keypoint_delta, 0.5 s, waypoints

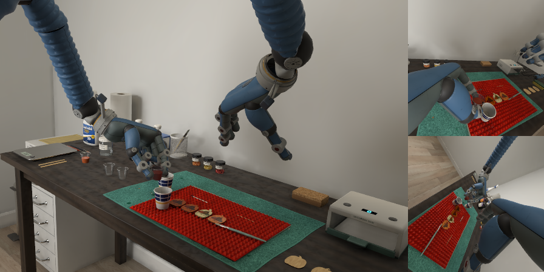R 145 259 971, 33 86 38, -75 -1 66, 154, tips 26 -17 196, 37 167 198, 7 168 200, -22 168 194. L -128 414 1162, 44 71 -55, -77 -1 -64, 14, tips 27 -46 197, 29 -101 200, 11 -72 102, -18 -69 90. Camera 1288, 1 24 97, 100 -6 0

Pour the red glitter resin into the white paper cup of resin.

R500500499t500500500i500500500m500500500r500500500 L504499499513500511492499493t501494499i501506499m500500500r500500500
